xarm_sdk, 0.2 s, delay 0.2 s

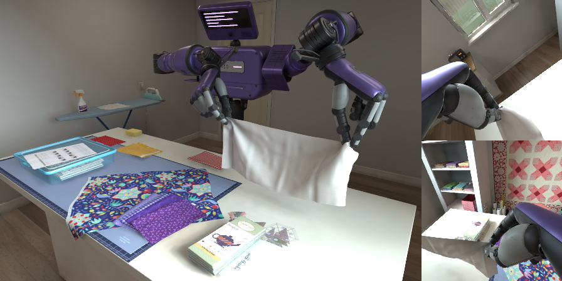R 791 459 306, 0 62 -79, 100 0 0, 0, tips 27 82 214, 28 106 217, 12 79 110, -17 75 98, -39 73 89. L 791 922 309, 1 -1 -100, -4 -100 1, 0, tips 26 -68 218, 30 -91 220, 11 -79 110, -18 -75 98, -39 -73 89. Camera 1711 1101 591, -74 -59 -32, -62 79 -2
right.set_servo_cartesian([790.5, 459.4, 306.4, -179.9, -38.1, 89.8])
right.set_gripper_position(0)
right.move_thumb(27.4, 82.5, 213.9)
right.move_index(28.1, 105.9, 216.9)
right.move_middle(11.5, 78.7, 109.7)
right.move_ring(-17.3, 75.3, 97.8)
right.move_little(-38.9, 73.1, 89.1)
left.set_servo_cartesian([791.2, 922.4, 309.2, 179.7, -0.4, -2.0])
left.set_gripper_position(0)
left.move_thumb(25.6, -67.9, 218.4)
left.move_index(29.6, -91.3, 220.3)
left.move_middle(11.0, -78.7, 109.9)
left.move_ring(-17.7, -74.7, 97.8)
left.move_little(-38.5, -73.0, 88.8)

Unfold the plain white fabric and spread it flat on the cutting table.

right.set_servo_cartesian([795.4, 463.4, 301.2, -179.8, -38.1, 89.8])
right.set_gripper_position(1)
right.move_thumb(29.6, 100.5, 205.9)
right.move_index(31.0, 86.7, 210.5)
right.move_middle(11.5, 78.7, 109.6)
right.move_ring(-17.5, 75.7, 97.3)
right.move_little(-37.9, 72.8, 89.1)
left.set_servo_cartesian([796.2, 926.7, 303.5, 185.6, 2.1, -9.7])
left.move_thumb(29.3, -101.1, 205.7)
left.move_index(35.0, -57.6, 205.9)
left.move_middle(11.0, -78.4, 110.1)
left.move_ring(-18.1, -75.3, 97.3)
left.move_little(-37.7, -72.9, 88.8)
